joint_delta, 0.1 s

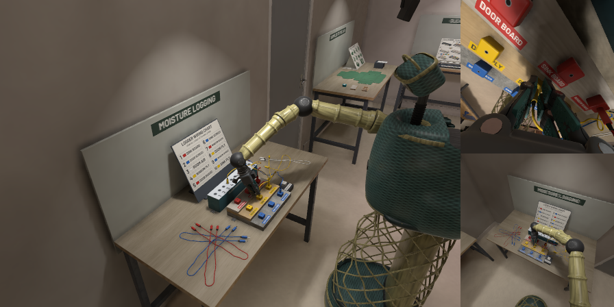R joints 103 -4 52 66 136 82 34, 749 168 99, -38 -13 -92, 32 -95 0, 11. Torso joints 728. Base. Camera 300 1427 1166, 37 -77 -52, -91 -40 -5

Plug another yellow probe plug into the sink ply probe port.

R496500497502495490501489 B500500500
